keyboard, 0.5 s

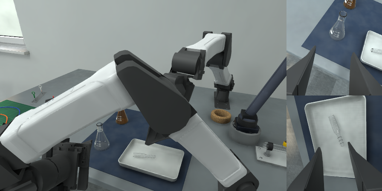R 20 364 465, -26 95 -16, 29 23 93, 45. L -169 322 398, 7 54 84, 99 2 -10, 60. Camera 441, 0 43 90, 100 0 0

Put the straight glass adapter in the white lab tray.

R> d8 r38 w9 z5
